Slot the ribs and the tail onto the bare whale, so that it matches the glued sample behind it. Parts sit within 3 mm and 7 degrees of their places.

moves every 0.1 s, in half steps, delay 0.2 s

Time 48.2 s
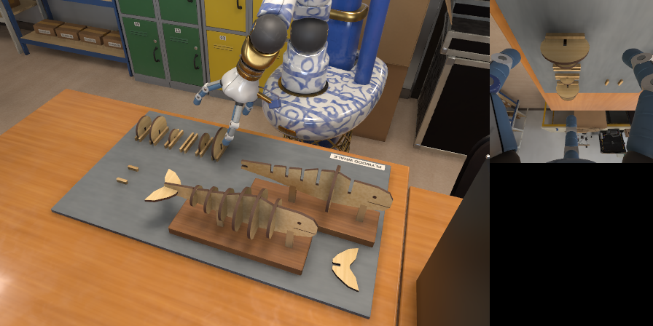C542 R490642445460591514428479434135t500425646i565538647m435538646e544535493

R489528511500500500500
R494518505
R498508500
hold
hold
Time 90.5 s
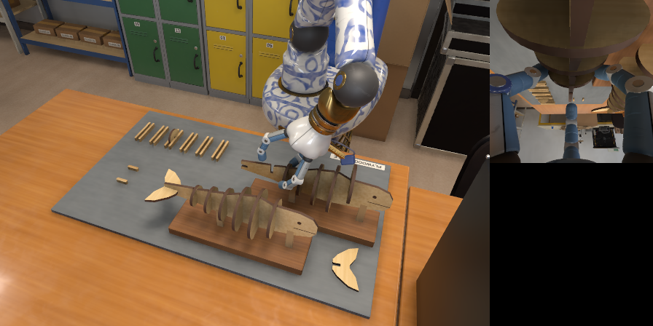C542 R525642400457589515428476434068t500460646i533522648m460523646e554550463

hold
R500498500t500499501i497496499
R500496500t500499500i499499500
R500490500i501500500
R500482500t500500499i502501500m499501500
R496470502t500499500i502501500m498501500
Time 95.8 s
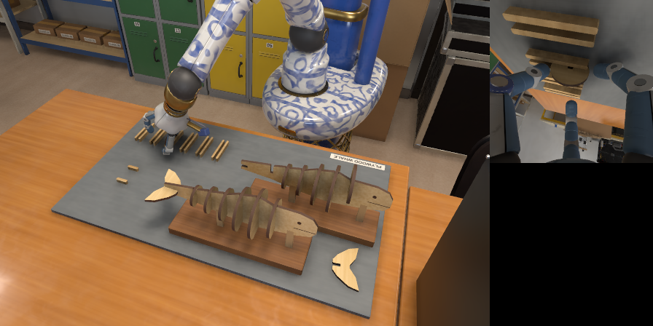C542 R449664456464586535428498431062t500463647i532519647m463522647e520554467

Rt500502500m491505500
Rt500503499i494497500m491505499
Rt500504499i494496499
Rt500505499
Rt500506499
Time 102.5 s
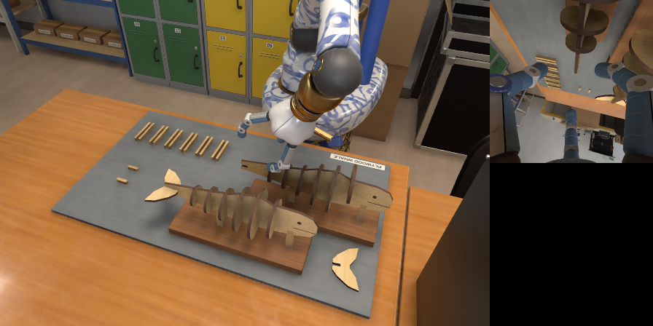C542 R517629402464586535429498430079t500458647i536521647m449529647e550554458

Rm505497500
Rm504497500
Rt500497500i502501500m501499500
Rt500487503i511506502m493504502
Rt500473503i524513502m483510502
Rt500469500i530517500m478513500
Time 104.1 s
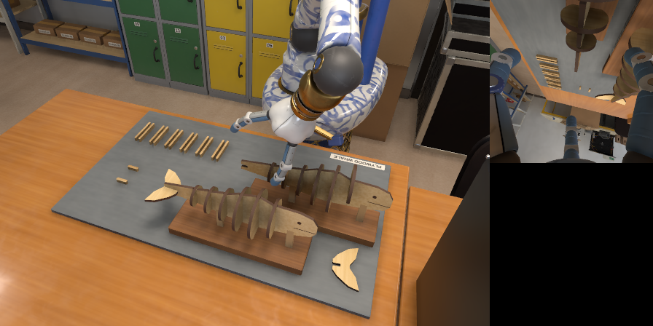C542 R518627402464587534428498431129t500429647i563537647m437536647e549554458

R528482461491524491500t500504500i490494500m509495500
R533488452489528491500t500505500i490494500m510494500
R537492448487530491500t500507500i490494500m510494500
R539498446485532491500t500508500i490494500m510494500
R539502446483532492500t500508500i490494498m510494499
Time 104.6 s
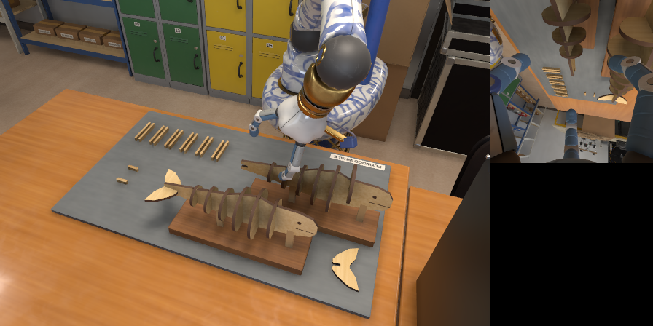C542 R525623391477591534415498447101t500438647i548528647m451528647e548563450

R540508444483532492500t500508500i490494494m510494495
R541512446483532492500t500508500i489494490m510494491
R541518446483532494500t500508500i495497494m505497494
R541522446481532496500t500511495i497498495m504498494
R540530444481532496500t500512491i499500498
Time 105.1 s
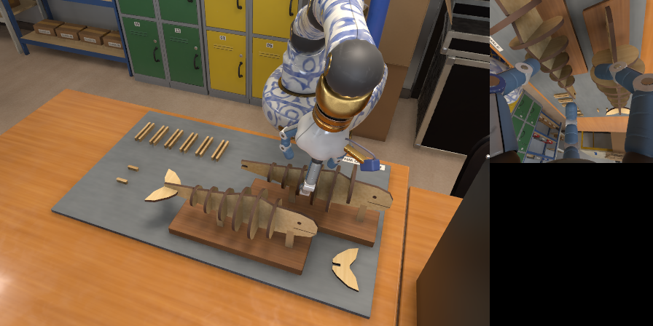C542 R537624377492597525404499474067t500451647i532518639m467519640e547577440

R542538443482532498500t500508495i497499498m503498498
R540550444482532498500t500504501i493496497m507496497
R541562446482532498500t500501499i500500499m500500499
R537572450484528500500t500503497i499500500m501500499
R532582457486522501500t500505496i496498498m505497498
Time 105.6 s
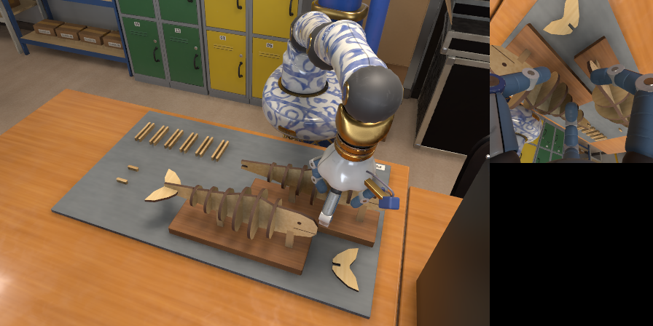C542 R548635362500599510400499503050t500463642i527515635m473516635e549593434

R523582466488516501500t500500497i502501501m498501501
R514576478492512501500t500499498
R507564487
R503552494496502500500
R502536496
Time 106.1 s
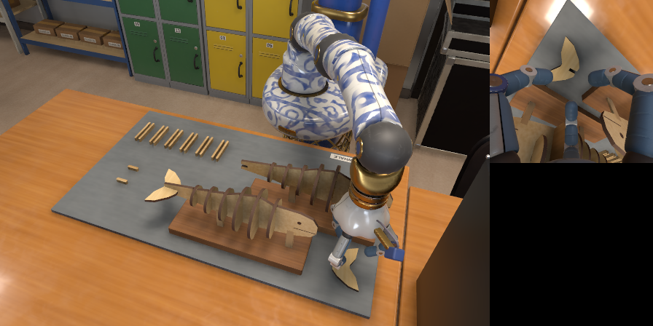C542 R555655353500600502402500520051t500466637i529517636m471517636e553596433

R500522498t500500499
Rt500500499
R500504500
R500500500t500500501
Rt500500501
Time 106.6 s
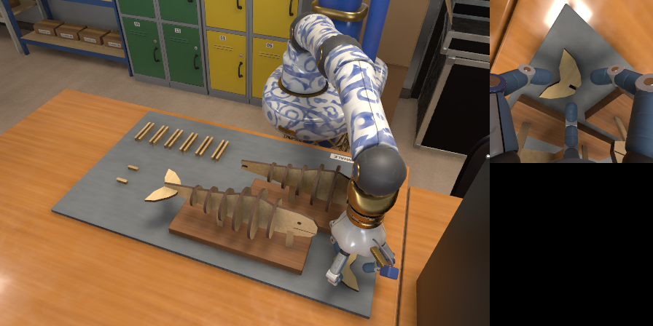C542 R555662352500600500402500521053t500465636i530517636m470517636e553595434

hold
R496502504
R495510513502498500500
R494518521
R492526523
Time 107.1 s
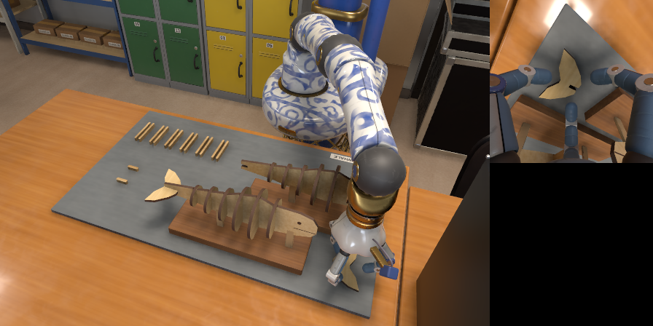C542 R555663353500600500402500521053t500465636i530517636m470517636e553593434

R492530521
R493530515
R497522508
R498518504
R500512500
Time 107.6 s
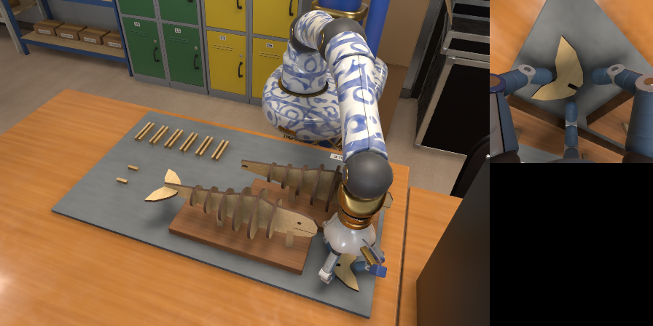C542 R553670358500600501402500520053t500465636i530517636m470517636e554588436

hold
R500506500i501500500
hold
Rm500500499
Rt500505497i496498497m504498497
hold
Rm504498498
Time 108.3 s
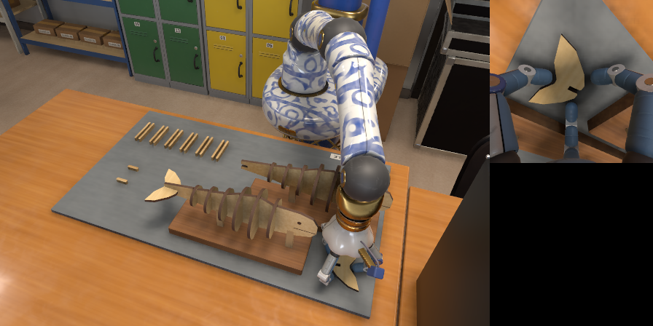C542 R553672358500600500402500520053t500466636i530517636m470517635e554588436

Ri497498499m503498499
Ri495497500m505497500
Rt500501500m505497500
Ri496497500m505497500
Rt500505500i495497500m505497500
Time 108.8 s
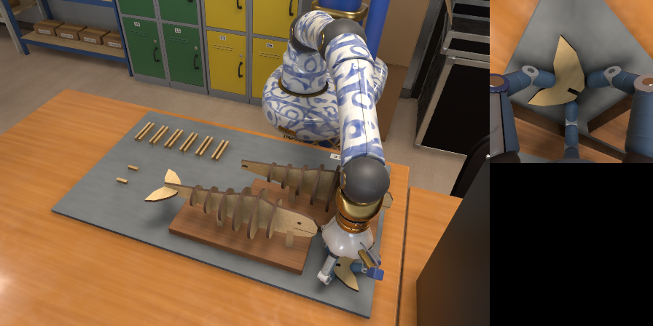C542 R553672358500600501402500520040t500471633i524514633m476514633e554588436

Rt500501499i499499499m501499499
Rt500503498i497498497m503498497
Rt500505497i494496495m506496495
Rm507496496
Rt500506498i494496497
Rm506495497
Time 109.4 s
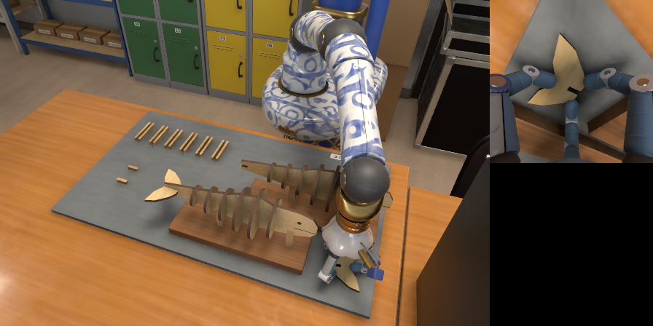C542 R553672358500600501402500520036t500471633i521512632m479513632e554588436

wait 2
R500492498
R502482496
R503468490
R505456485
R503444488
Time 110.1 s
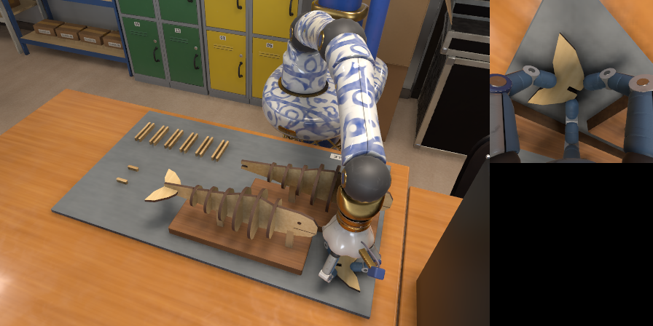C542 R553670357500600501402500520036t500471633i521513632m480513633e554588436

R499432494500498500500
R496416502500494500500
R493400507500488500500
R486386516500478500500
R478376522500470500500
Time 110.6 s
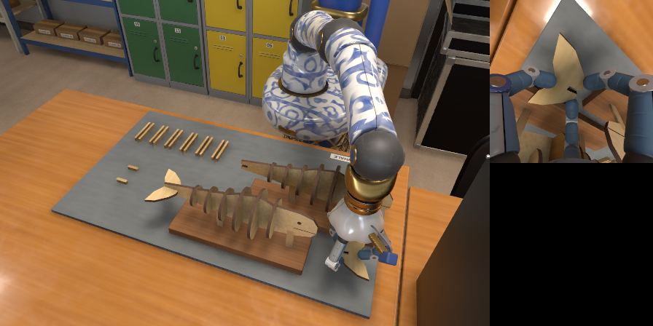C542 R553652355500600500401500517036t500471633i521513632m480513633e553585437

R471374529502458500500
R465382534502448500500
R464398538502442500500t500506497m505494497
R460412542502440500500
R460428542502440500500
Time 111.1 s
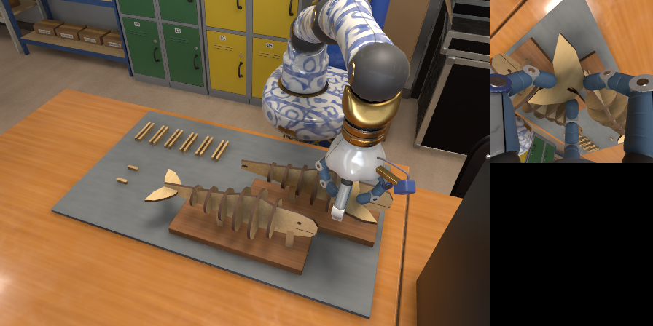C542 R546620362500600500402500481036t500471633i521513632m480513633e548574442

R458438540500440500500
R460448542500438500500i496495498
R460456540500438502500
R460464540502440502500
R462470540502440500500
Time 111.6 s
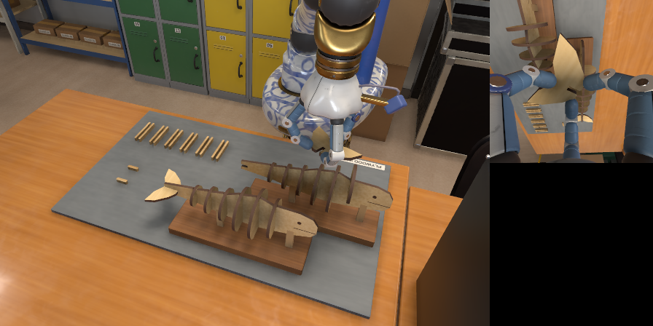C542 R536603373500600499427500432036t500471633i521512632m479512633e543561452

R460478540500438500500
R460482540500438500500
R460488540502438500500
R460494538502440500500
R460500540500440500500
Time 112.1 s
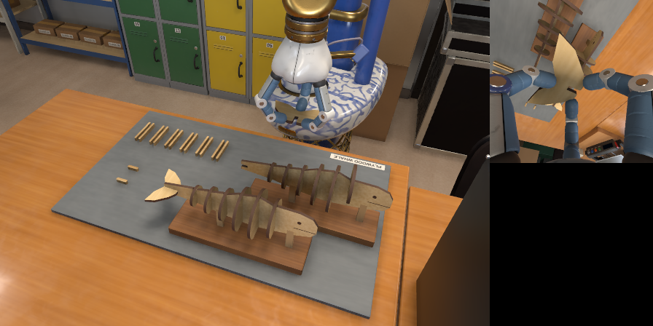C542 R525597383500600499475499403036t500471633i521512633m479512633e537551463

R460506540500438500500
R460514540500438500500
R460520540500438500500
R462528540500440500500
R462536538500440502500
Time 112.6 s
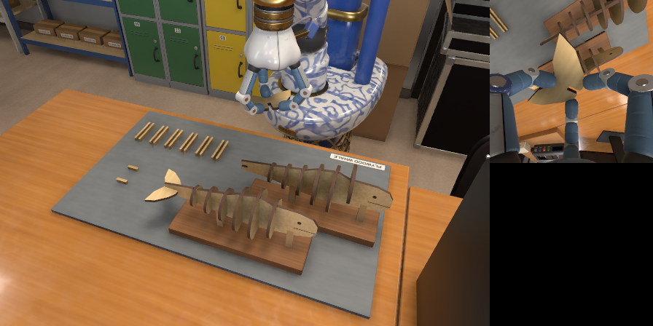C542 R514599394501600499530499405036t500471633i521512633m479512633e533545473

R460550538500440502500
R460562540502440500500
R464576538502444500500
R467590534500448500500
R473600527500458500500
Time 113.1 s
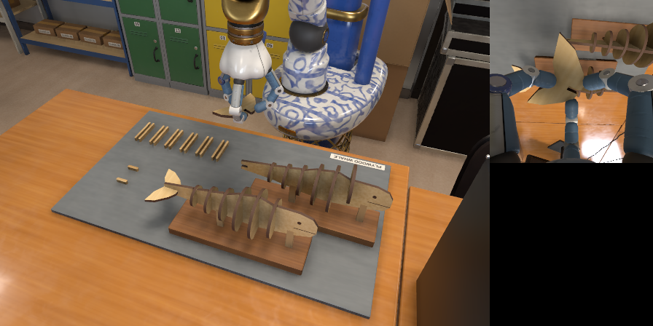C542 R504612404501600500575499434036t500471633i521512633m479512633e530542481

R478604520500468500500e472510497
R487598513500478500500
R493582509500486502500
R496566504
R498552502498498500500t500507496i497495498m504494497
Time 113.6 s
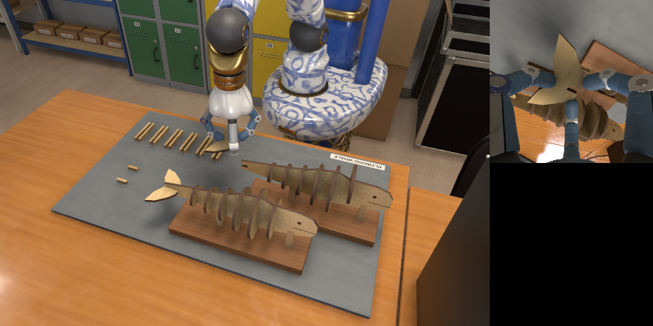C542 R498638410501600500592499461036t500471633i521512633m479512633e523545479

R498534502
R500520500500500500500
R500510500
hold
hold
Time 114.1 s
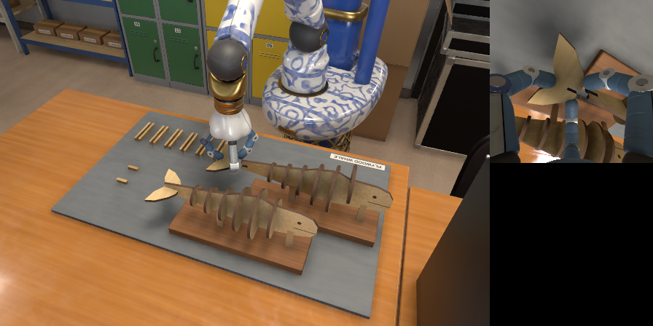C542 R498648410501600500593499462036t500471633i521512633m479512633e521547477

hold
R508498499500498500500
R516496498500498498500
R520496496
R519498494
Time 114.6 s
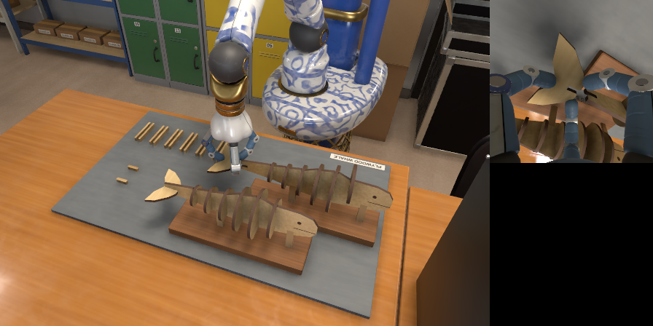C542 R499648410501600500593499463036t500471633i521512633m479512633e522546477

R519500492
R517500494
R510500497
hold
hold
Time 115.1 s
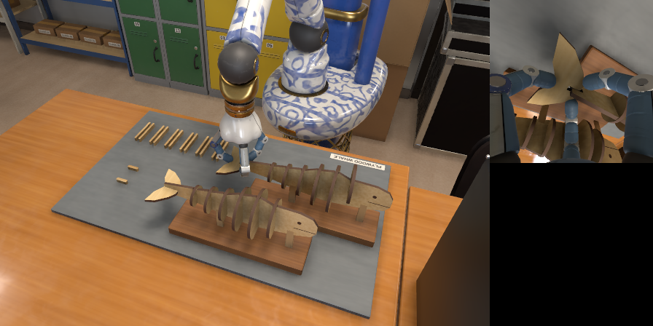C542 R504648409502600500593498463036t500471633i521512633m479512633e523546476

R504500498
R510500495i498496498m503495498
R511500493t500506497
R514500495
R514500495m503496498
R514500495
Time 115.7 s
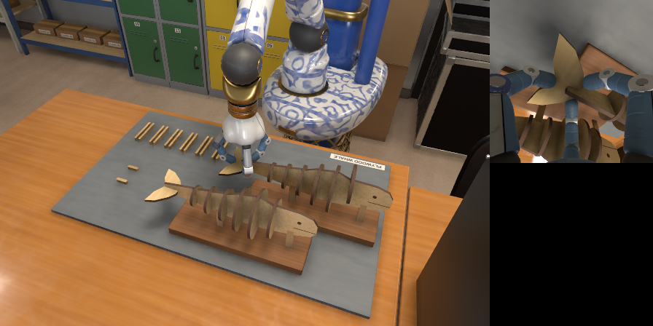C542 R505648408502600500593498463036t500471633i521512633m479512633e524546476

R510500495
R506500497m502496498
hold
hold
hold
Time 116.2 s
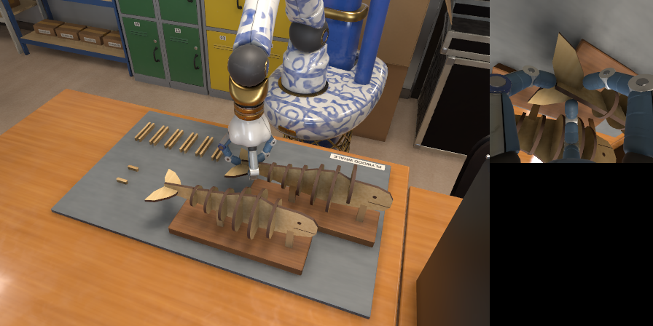C542 R508648407502600500593498463036t500471633i521512633m479512633e525546475

Rt500503498i499498499m501498499
R500502500t500499500i499500500m501500500
R500500500i501501500m499501500
R500498500t500498500i502501500m498501500
R500492500t500498500i503501500m497501500
R500482500t500497500i503502500m497502500
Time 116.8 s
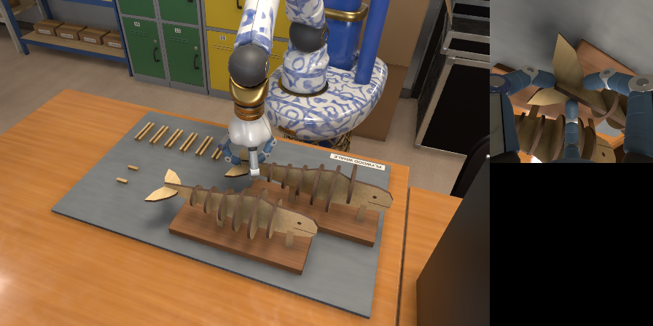C542 R508648407502600500593498463038t500470633i522513633m479513633e525546475

R500466502t500494504i508505504m491505504
R502450504t500491510i512507510m488507510
R505432514t500487513i515508513m485508513
R509422527t500486509i514508509m486508509
R517418545t500492504
